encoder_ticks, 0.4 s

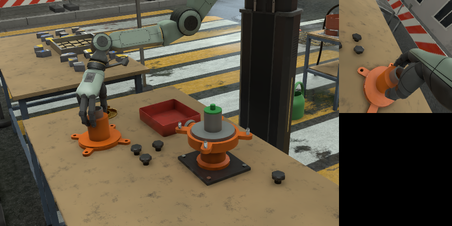R joints 25 37 52 29 -66 -55, 743 -198 877, 0 0 -100, 92 39 0, 77, tips 20 8 149, 31 105 150, 8 104 150, -13 52 68. Torso joints 734. Base. Camera 1483 853 1440, -66 -62 -41, -67 74 -5
2335,2472,2640,2383,1300,1420,77,20,8,149,31,105,150,8,104,150,-13,52,68,734,0,0,2048

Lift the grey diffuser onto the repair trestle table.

2335,2469,2670,2377,1277,1434,80,19,6,149,30,107,150,8,104,150,-13,48,80,734,0,0,2048
